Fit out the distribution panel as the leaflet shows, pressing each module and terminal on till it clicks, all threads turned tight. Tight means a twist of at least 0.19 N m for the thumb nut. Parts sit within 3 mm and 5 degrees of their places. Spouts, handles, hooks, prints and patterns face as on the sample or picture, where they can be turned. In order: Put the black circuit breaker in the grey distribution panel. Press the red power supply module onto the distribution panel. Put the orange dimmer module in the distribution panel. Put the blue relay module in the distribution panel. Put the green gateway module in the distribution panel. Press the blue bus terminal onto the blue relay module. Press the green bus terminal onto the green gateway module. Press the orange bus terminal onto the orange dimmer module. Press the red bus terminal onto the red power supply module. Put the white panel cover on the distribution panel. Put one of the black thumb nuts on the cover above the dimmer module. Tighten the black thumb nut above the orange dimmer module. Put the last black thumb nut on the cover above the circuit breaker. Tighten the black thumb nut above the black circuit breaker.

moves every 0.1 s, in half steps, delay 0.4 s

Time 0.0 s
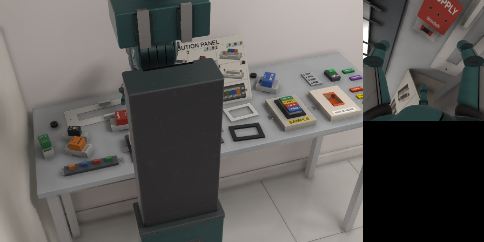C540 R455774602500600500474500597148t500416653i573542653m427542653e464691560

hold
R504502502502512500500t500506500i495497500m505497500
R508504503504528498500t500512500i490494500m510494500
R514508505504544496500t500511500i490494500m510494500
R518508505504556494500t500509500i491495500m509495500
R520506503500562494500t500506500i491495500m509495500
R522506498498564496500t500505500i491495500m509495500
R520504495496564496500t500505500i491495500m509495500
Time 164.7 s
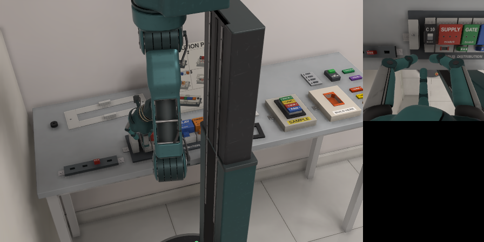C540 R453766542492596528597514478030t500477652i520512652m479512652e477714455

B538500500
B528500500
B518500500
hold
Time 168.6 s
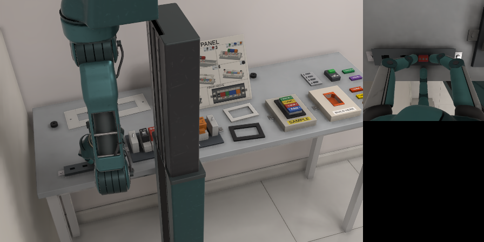C540 R417785532492596528597514478027t500479653i519511652m481511652e449715449

hold
hold
R500490500
R500478500
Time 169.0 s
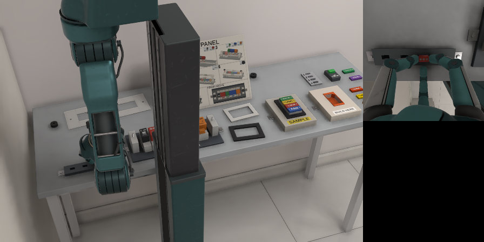C540 R417785532492596528597514478022t500480652i518511652m485508651e449715449

R500466500
R500458500
R500442500
R504430502
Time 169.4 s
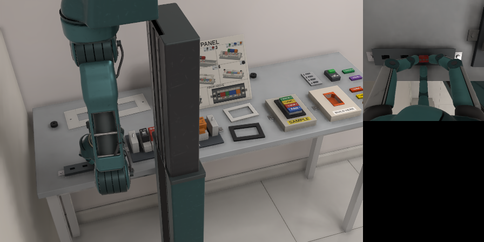C540 R417784532492596528597514478020t500481652i518510652m487507650e450715449

R519438509504500502500
R536460519508500503500
R548482526512500503500
R552494530516500503500
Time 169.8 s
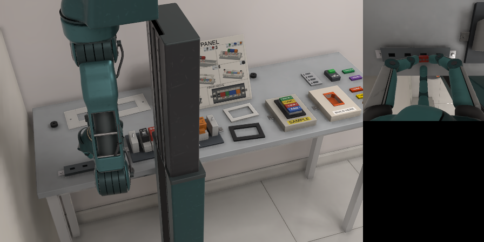C540 R418774532492596528597514478020t500481652i518510652m487507650e449714447

R544502525514500503500
R531502518510500503500
R517502509
hold
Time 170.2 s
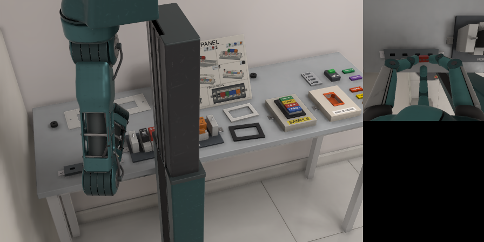C540 R425766536490593534596518479020t500481652i518510652m487507650e436714448

R502500500
hold
B499500500
B492500500
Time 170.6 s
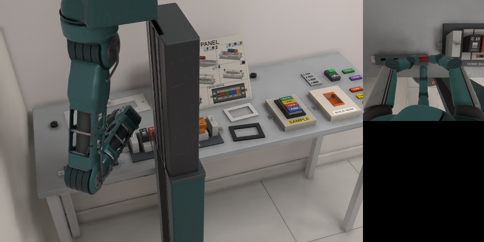C540 R431766539488591540596521481020t500481652i518510652m487507650e431715451

B478500500
B463500500
B450500499
B442500499
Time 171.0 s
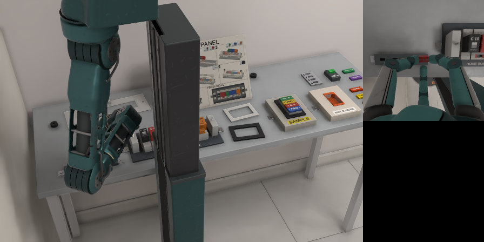C540 R431766539489591540596521481020t500481652i518510652m487507650e432715451

B438500499
B440500499
R496500498 B446500499
B457500499
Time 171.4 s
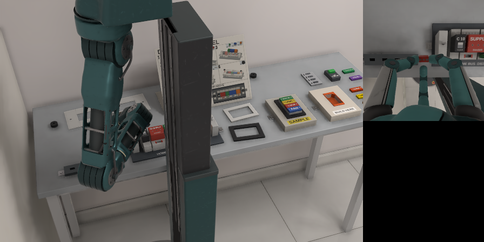C540 R446766544489591540596520480020t500481652i518510652m487507650e450715457

B471500500
B486500500
hold
hold
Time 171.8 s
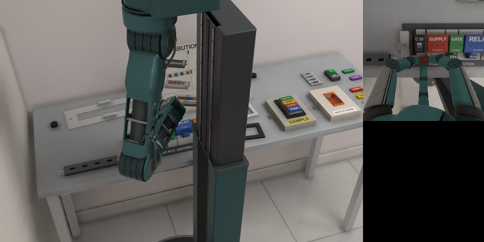C540 R470766551488591540596521480020t500481652i518510652m487507650e471715463

hold
hold
hold
R504508502
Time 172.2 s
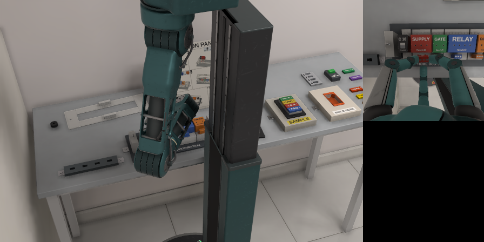C540 R475766552488591540596521480020t500481652i518510652m487507650e474715464

R502520500
R498532500
R498536500
R500532500
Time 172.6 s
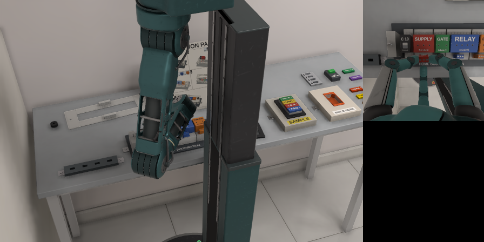C540 R474766552489591540596521480020t500481652i518510652m487507650e474715464

R504522500
R504512502
R500504500
hold
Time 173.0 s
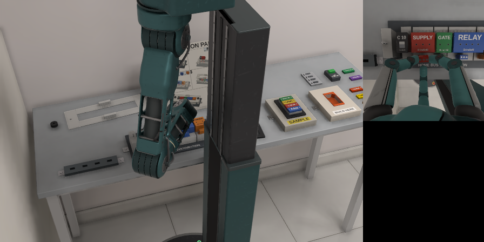C540 R474773552489591540596521480020t500481652i518510652m487507650e474715465

hold
hold
hold
R498504500
